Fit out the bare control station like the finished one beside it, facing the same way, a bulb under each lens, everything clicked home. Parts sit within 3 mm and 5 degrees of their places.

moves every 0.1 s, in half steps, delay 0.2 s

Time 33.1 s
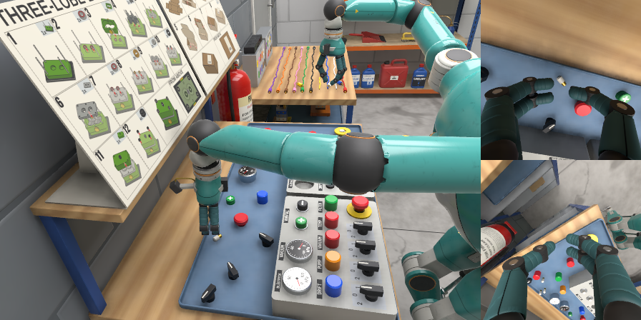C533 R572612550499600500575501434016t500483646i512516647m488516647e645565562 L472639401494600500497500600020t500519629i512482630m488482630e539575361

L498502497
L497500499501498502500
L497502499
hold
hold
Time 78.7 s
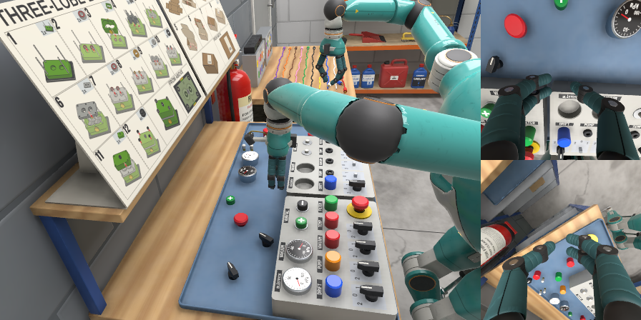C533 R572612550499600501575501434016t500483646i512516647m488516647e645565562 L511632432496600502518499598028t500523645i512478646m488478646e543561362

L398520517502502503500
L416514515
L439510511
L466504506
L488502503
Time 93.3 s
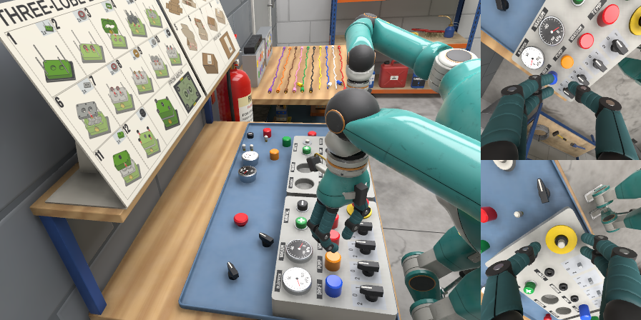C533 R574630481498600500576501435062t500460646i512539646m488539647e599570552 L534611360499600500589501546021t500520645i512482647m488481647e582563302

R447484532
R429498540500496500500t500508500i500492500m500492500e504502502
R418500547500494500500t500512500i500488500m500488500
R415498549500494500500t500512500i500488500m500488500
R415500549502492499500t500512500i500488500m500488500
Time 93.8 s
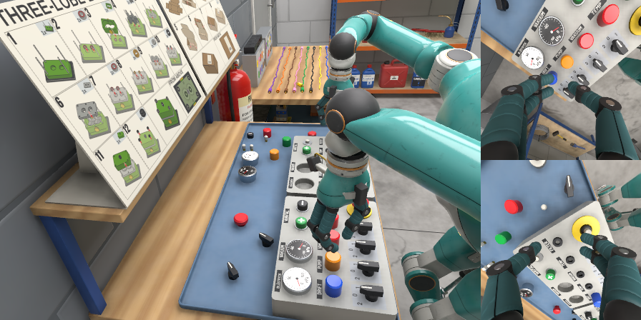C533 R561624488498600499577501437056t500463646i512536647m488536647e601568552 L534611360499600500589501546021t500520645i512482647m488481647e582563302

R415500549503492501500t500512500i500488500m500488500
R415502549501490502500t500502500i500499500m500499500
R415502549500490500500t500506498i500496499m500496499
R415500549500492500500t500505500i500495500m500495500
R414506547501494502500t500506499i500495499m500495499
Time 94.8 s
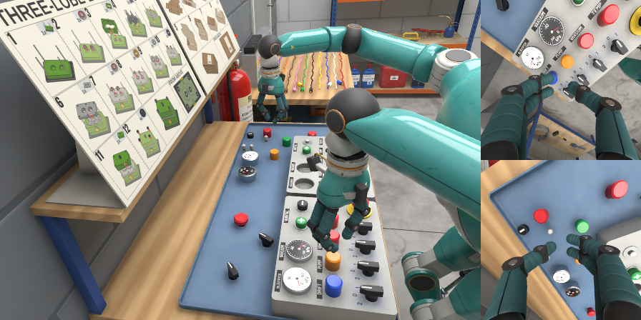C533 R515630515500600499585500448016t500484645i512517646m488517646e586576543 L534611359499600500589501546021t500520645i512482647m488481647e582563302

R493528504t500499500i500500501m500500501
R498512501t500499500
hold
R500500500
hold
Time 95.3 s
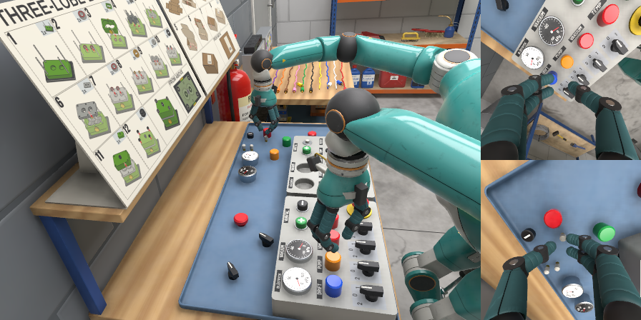C533 R510640518499600500586501449015t500484645i512516647m488516647e582581540 L534611360499600500589501546021t500520645i512482647m488481647e582563302

R500506500
R500520500
R500530500
R500530500
R500522500t500504500i500494499m500494499
R500514500502500499500
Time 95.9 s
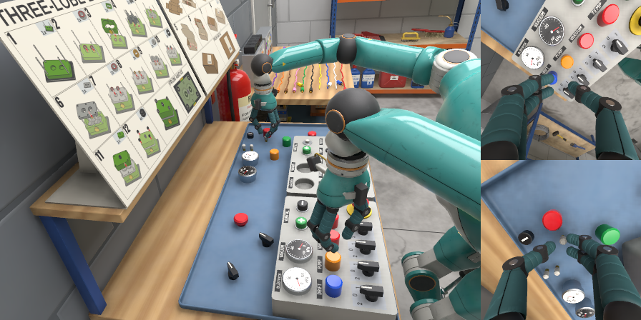C533 R510644518499600500586501449016t500483645i512516647m488516647e582583540 L534611360499600500589501546021t500520645i512482647m488481647e582563302

R500506500t500505500
R500502500500500500500t500505500i500495500m500495500
R500500500t500504500m500496500
Rt500505500i500496500m500496500
Rt500499500i500501500m500495500
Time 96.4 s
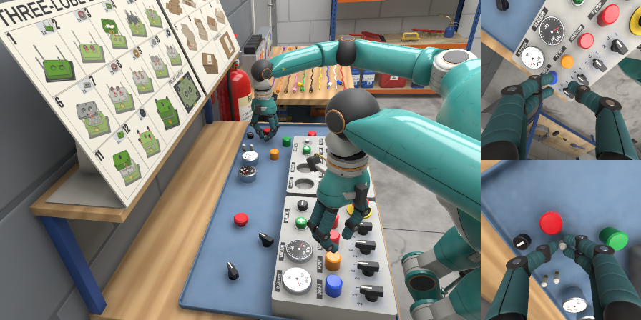C533 R510647518500600501586501448005t500488645i512511646m488510646e582585540 L534611359499600500589501546021t500520645i512482647m488481647e582563302

Rt500503499i500498499m500498499
Rt500503498i500497499
Rt500505498i500496499
Rm500498499
R509494495m500497499
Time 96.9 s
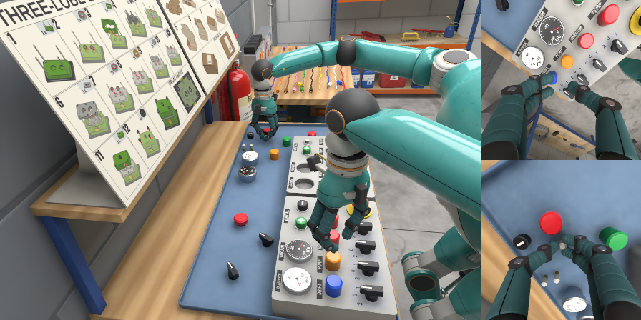C533 R510647518500600501586501449002t500489646i512509647m488508647e582585540 L534611359499600500589501546021t500520645i512482647m488481647e582563302

R523482484
R544462469
R570440453
R587432443
R592434440
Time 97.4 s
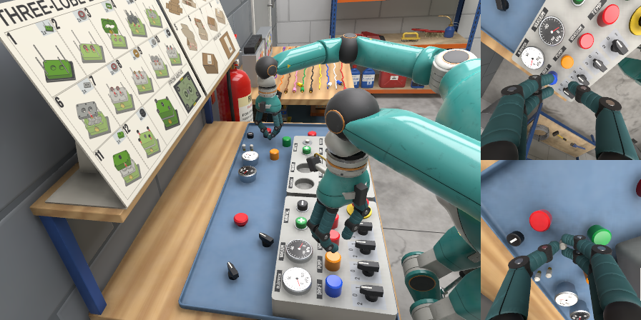C533 R515643514499600501586501449002t500490645i512509647m488508647e585582543 L534611360499600500589501546021t500520645i512482647m488481647e582563302

R594450439e531468521
R593470437497500499500e528476516
R593490437e524482513
R591500438
R579504448
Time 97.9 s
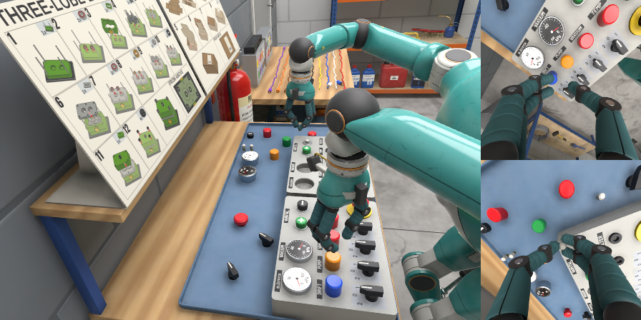C533 R540628498498600500586502448002t500490645i512509647m488508647e595573549 L534611359499600500589500546021t500520645i512482647m488481647e582563302

R555502463
R530504480
R511508491
hold
hold
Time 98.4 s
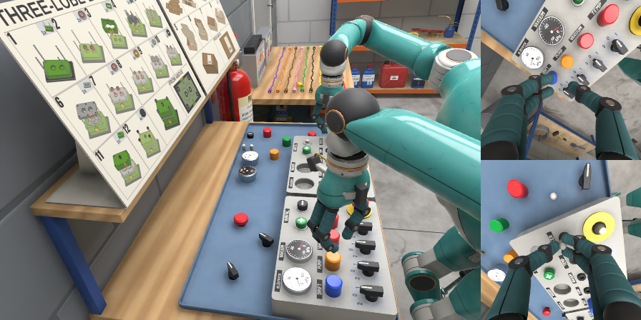C533 R558628486499600500586501448002t500490645i512509647m488508647e597571550 L534611359499600500589501546021t500520645i512482647m488481647e582563302

R500502500
hold
hold
R498500501500500493500
R498502501501500490500
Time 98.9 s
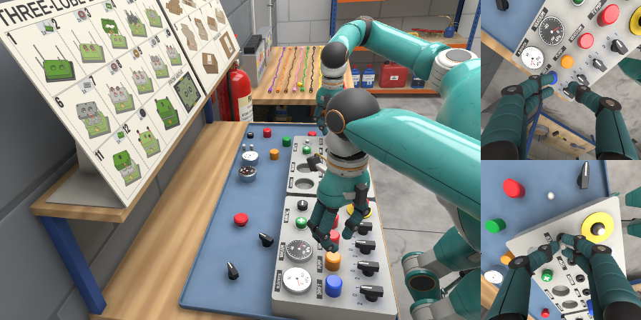C533 R558629485499600499586500448002t500490645i512509647m488508647e597572550 L534611360499600500589501546021t500520645i512482647m488481647e582563302

R497508499500500493500
R500512500
R500512500
R500510500
R500506500
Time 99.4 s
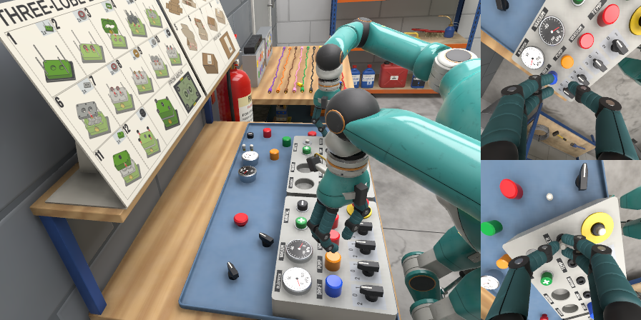C533 R558631485505600499586496448002t500490645i512509647m488508647e595573549 L534611359499600500589501546021t500520645i512482647m488481647e582563302

hold
hold
Rt500502499i500498499m500499499
Rt500501500i500500501m500499500
Rt500498500i500502500m500502500
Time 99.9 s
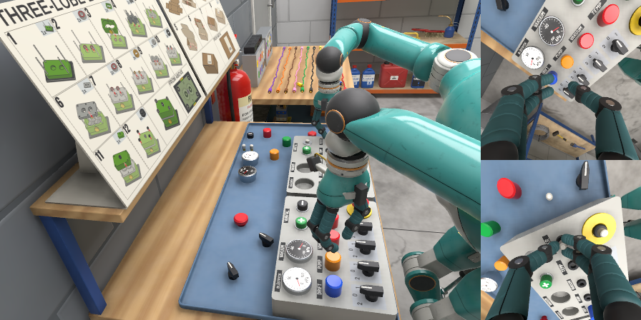C533 R558632485504600499586496448001t500490645i512509647m488508647e595573549 L534611359499600500589501546021t500520645i512482647m488481647e582563302

Rt500497500i500503500m500503500
Rt500496500i500504500m500504500
Rt500495500i500507500m500507500
Rm500507500
Rt500497500i500503500m500504500
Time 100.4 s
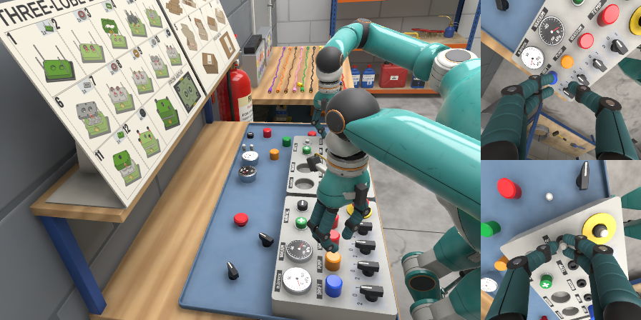C533 R558632485504600499586496448007t500487645i512511647m488510646e595573549 L534611360499600500589501546021t500520645i512482647m488481647e582563302

hold
hold
R502492499
R502480499
R507476496499500503500
R515484491500500504500
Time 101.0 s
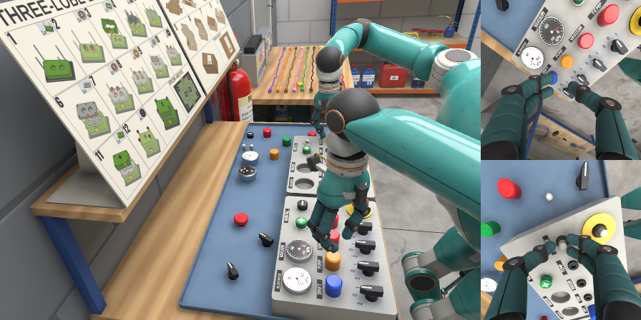C533 R558632485505600499586496448016t500483645i512516647m488516647e595573549 L534611360499600500589501546021t500520645i512482647m488481647e582563302

R520492490501500506500
R518496491500500504500
R512500493499500503500
R505506497
R502512499
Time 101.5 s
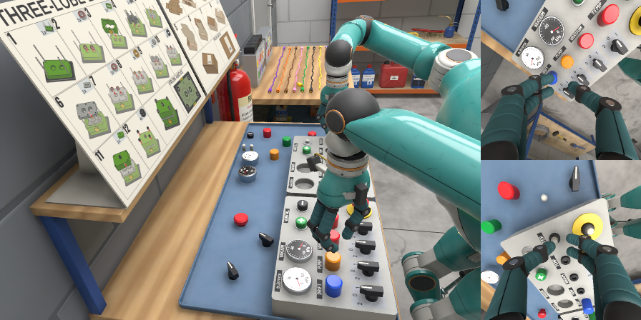C533 R562628483501600500586499448016t500483645i512516647m488516647e596571550 L534611359499600500589501546021t500520645i512482647m488481647e582563302

R500518500
R500524500
R503528501
R504530500t500497502
Rt500496503
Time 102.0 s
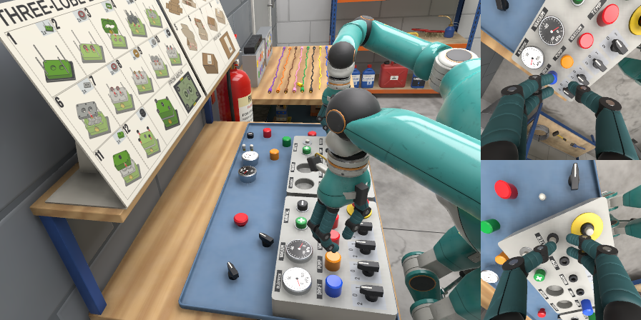C533 R562629483499600500585501448014t500485644i512516647m488516647e596572550 L535611359499600500589501546021t500520645i512482647m488481647e582563302

Rt500495504
Rt500494505
Rt500493505
R506516499t500491506
R506498499t500490506e501490497
R510488505t500488505i500502500m500502500e510490505
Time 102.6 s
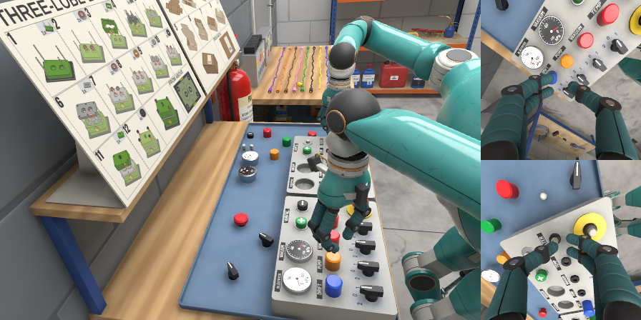C533 R562629483497600500585503448012t500487643i512516647m488516647e596572550 L535611359499600500589501546021t500520645i512482647m488481647e582563302

R519486519t500490502e527488514
R539494537t500500498m500502500e552490529
R561506555t500504497
R568524562t500505497
R563550558
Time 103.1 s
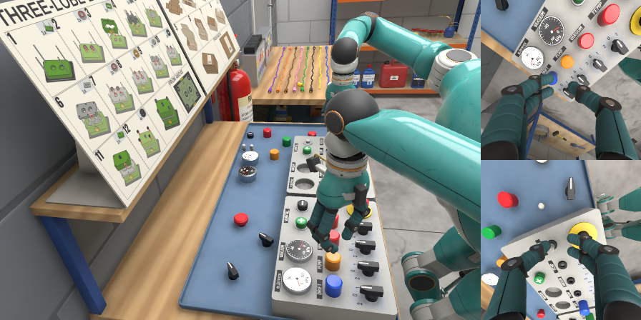C533 R567627487500600500586500448026t500475648i512518647m488518647e603569553 L534612359500600500589500546021t500520645i512482647m488481647e582563302

R546558542
R522546522
R507528508e510516508
hold
hold
